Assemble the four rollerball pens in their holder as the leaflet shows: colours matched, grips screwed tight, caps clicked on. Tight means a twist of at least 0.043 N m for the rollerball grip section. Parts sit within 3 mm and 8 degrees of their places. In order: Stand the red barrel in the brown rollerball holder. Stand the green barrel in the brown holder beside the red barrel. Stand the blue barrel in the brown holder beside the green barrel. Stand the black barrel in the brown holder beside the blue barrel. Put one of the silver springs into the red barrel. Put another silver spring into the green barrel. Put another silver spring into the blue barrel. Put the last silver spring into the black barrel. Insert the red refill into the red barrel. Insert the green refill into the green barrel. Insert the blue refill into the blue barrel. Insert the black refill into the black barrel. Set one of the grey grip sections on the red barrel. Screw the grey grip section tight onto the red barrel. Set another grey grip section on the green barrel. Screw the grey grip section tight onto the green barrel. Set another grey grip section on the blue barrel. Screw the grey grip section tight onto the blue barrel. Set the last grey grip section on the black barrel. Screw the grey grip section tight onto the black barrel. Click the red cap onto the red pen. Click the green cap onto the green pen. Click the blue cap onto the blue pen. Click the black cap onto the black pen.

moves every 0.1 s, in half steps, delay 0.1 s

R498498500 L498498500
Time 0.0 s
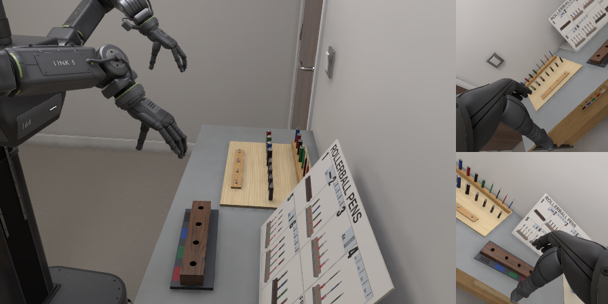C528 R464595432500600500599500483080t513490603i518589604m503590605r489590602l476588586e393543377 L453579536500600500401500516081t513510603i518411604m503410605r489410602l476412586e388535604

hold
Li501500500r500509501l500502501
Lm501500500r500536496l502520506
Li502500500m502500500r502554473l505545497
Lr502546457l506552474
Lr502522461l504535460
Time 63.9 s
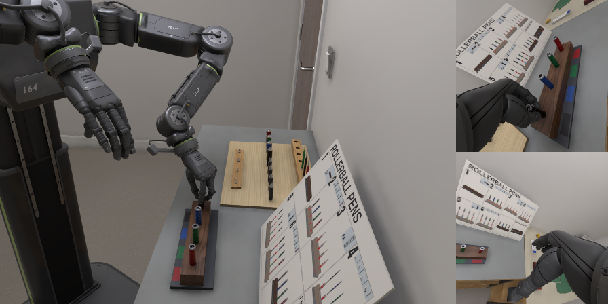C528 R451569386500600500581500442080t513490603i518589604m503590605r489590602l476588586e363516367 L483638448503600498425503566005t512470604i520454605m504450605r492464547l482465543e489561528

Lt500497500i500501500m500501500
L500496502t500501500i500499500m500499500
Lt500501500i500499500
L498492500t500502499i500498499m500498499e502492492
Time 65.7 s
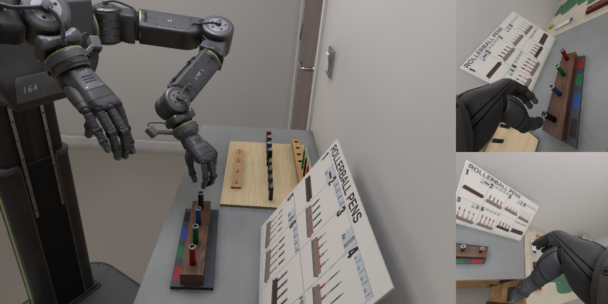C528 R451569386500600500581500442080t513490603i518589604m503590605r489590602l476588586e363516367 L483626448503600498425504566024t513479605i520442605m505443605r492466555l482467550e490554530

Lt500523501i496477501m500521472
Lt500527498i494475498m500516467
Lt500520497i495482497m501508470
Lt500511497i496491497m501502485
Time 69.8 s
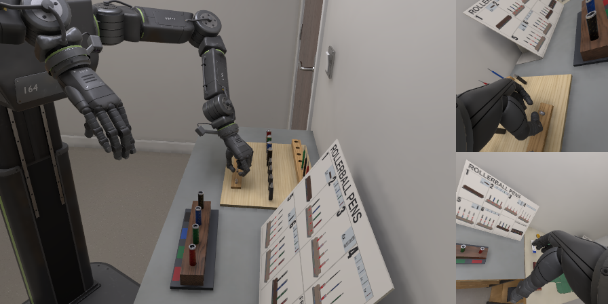C528 R451569386500600500581500442080t513490603i518589604m503590605r489590602l476588586e363516367 L508644487500600500429500570007t515475591i515446591m505464562r492466555l482467550e479555563

hold
hold
L498508500
L498518500
L500530500
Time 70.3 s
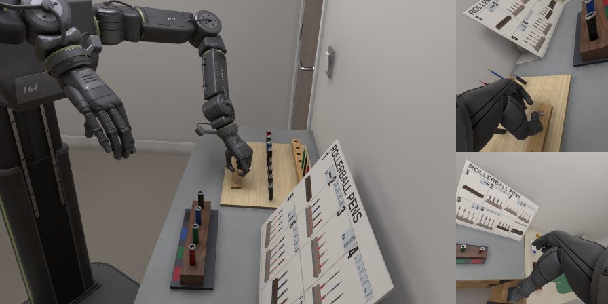C528 R451569386500600500581500442080t513490603i518589604m503590605r489590602l476588586e363516367 L508645487500600500429500570007t515475591i515446591m505463562r492466555l482467550e480556562

L500534500
L498530500
L498520500
L498510500
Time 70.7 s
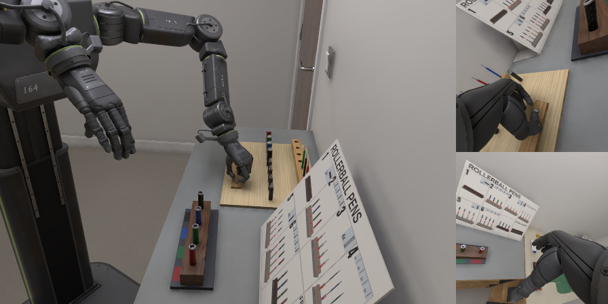C528 R451569386500600500581500442080t513490603i518589604m503590605r489590602l476588586e363516367 L508651487500600500429499570007t515475591i515446591m505463562r492466555l482467550e480558560

hold
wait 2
Lt500498500i500502500
Lt500496500i500505500
Lt500496500
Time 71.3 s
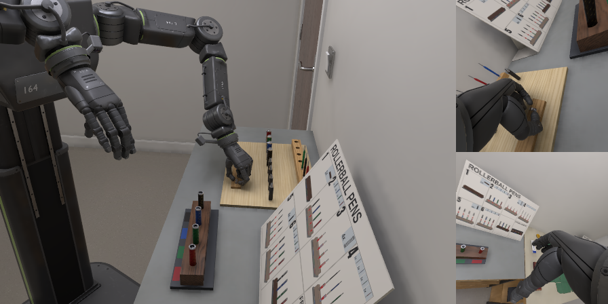C528 R451569386500600500581500442080t513490603i518589604m503590605r489590602l476588586e363516367 L508652487500600500429500570006t515474591i515447591m505463562r492466555l482467550e480559560

Li500505500
Lt500498500i501505500
Lt500498500i501505500
Lt500497500i501505500
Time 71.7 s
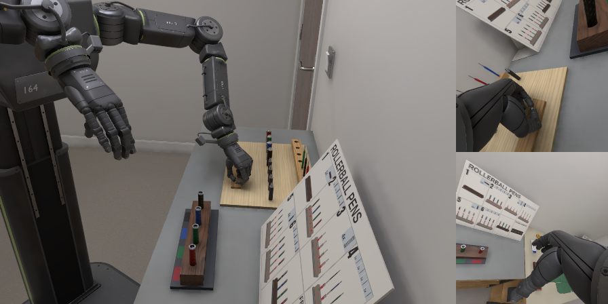C528 R451569386500600500581500442080t513490603i518589604m503590605r489590602l476588586e363516367 L508652487500600500429500570000t515470591i516453592m505464562r492466555l482467550e480559560

Lt500501500i500501500
Lt500498498i500502498m500500499r500500499l500500499
Lm500500497r500500498l500500498
Lt500496498i500503498
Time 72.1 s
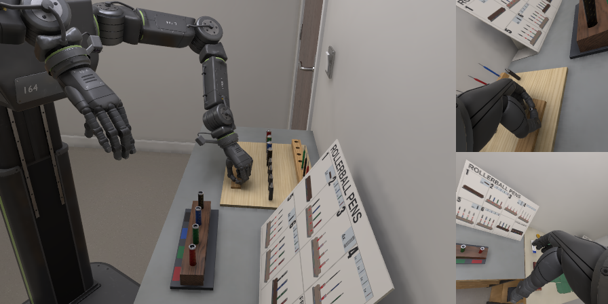C528 R451569386500600500581500442080t513490603i518589604m503590605r489590602l476588586e363516367 L508652487500600500429500570000t514470590i516455591m505463562r492466555l482467550e480559560

Lt500497499i500503499m500500497r500500497l501500498
Lm500500498
Lm500500498l500499498
Lr500499499
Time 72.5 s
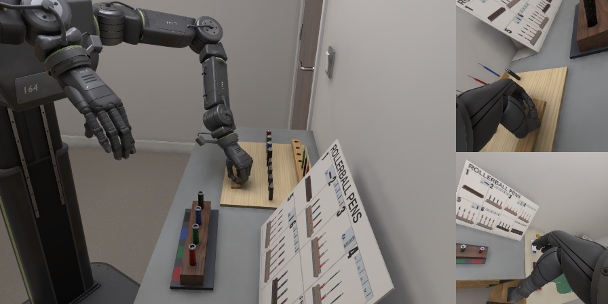C528 R451569386500600500581500442080t513490603i518589604m503590605r489590602l476588586e363516367 L508652487500600500429500570000t514469590i516455592m505463559r492466552l483467547e480559560

hold
Lt500499499i500502499
Lt500499500i500501500r500501500
L498496500t500501500i500499500
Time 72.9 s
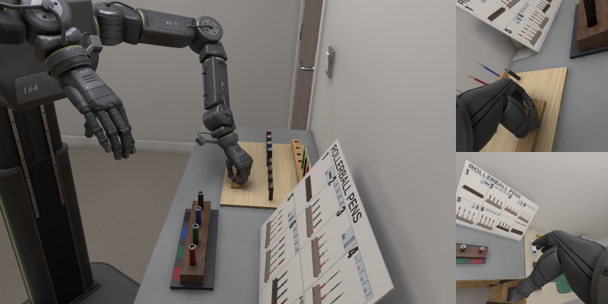C528 R451569386500600500581500442080t513490603i518589604m503590605r489590602l476588586e363516367 L508652487500600500429500570000t514469590i516455592m505463558r492465551l482466546e480559560

L498494500t500501500i500498500
L498492500t500502500i500498500
L498488500t500503500i499497500
L498480500t500506500i499493500m500500501r500500501l500500501
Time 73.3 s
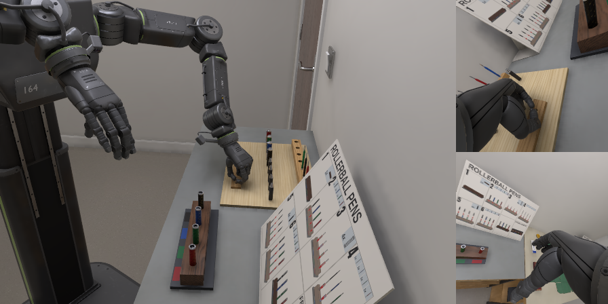C528 R451569386500600500581500442080t513490603i518589604m503590605r489590602l476588586e363516367 L508651487500600500429500570001t514471590i515452592m505463558r492466551l482466546e480558560

L500474502t500504500m500500502r500500502l500501502
L502470504m500501503r500500503
L502474506r500500502l501501502
L502480504m500500503r500500502
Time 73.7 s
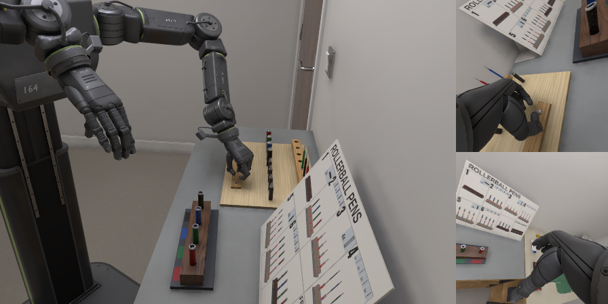C528 R451569386500600500581500442080t513490603i518589604m503590605r489590602l476588586e363516367 L509646487500600500429500570007t514475590i515446592m505464560r492467554l482467548e479556562

L500488504l500500501
Ll500500501
hold
L498498500
hold
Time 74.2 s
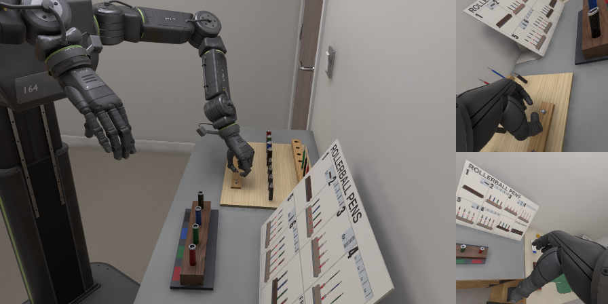C528 R451569386500600500581500442080t513490603i518589604m503590605r489590602l476588586e363516367 L509645488500600500429500570008t514475590i515446592m505464562r492467555l482468550e479555563

hold
L496506498
L496516498
L494528496
L494532496
L496528498498500500500
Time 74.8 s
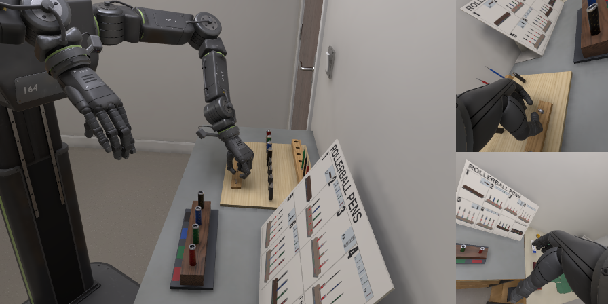C528 R451569386500600500581500442080t513490603i518589604m503590605r489590602l476588586e363516367 L509648487500600500429500570008t514475590i515446592m505464562r492466555l482468550e480557561

L498520500
L498510500
hold
hold
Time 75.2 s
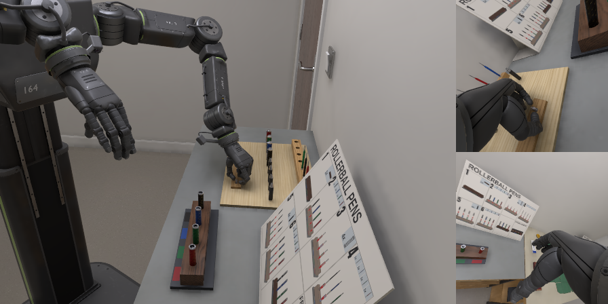C528 R451569386500600500581500442080t513490603i518589604m503590605r489590602l476588586e363516367 L508652487500600500429500570008t514475590i515446592m505464562r492466555l482468550e480559560

hold
Lt501495500i501505500
hold
Lt500496500i500505500
Li500505500
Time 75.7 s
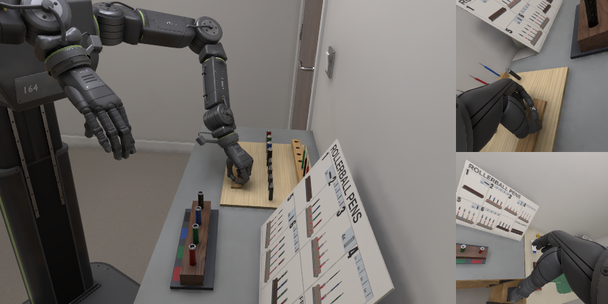C528 R451569386500600500581500442080t513490603i518589604m503590605r489590602l476588586e363516367 L508652487500600500429500570001t515471590i515450592m505464562r492466555l482468550e480559560

Li501505500
Lt500498500i501505499
Lt500497500i501505499
Lt500500499i500502499
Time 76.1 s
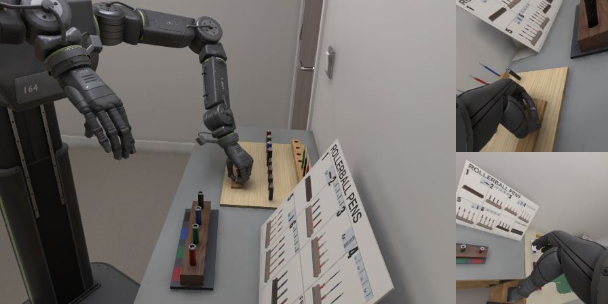C528 R451569386500600500581500442080t513490603i518589604m503590605r489590602l476588586e363516367 L508652487500600500429500570000t514470591i516455592m505464562r492466555l482468550e480559560

Lt500497498i500503498m500500498r500500499l500499499
Lt501497497i500504497m500500497r500500497l501500498
Lt501495498
Lm500500497l501500498
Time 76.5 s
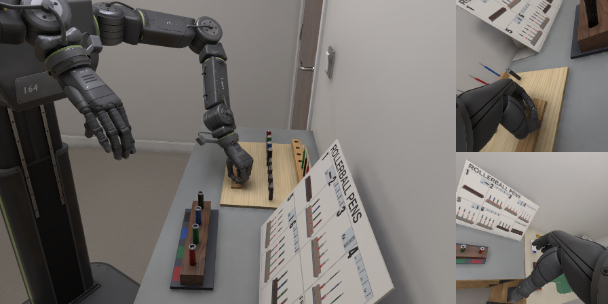C528 R451569386500600500581500442080t513490603i518589604m503590605r489590602l476588586e363516367 L508652487500600500429500570000t514470590i516456591m505464560r492466553l483467548e480559560

Lm500500497r500500498l500500498
Lr500500498l500500498
Lm500500497r500500498l500500498
hold
L498492500r499499498l500499499e504492496
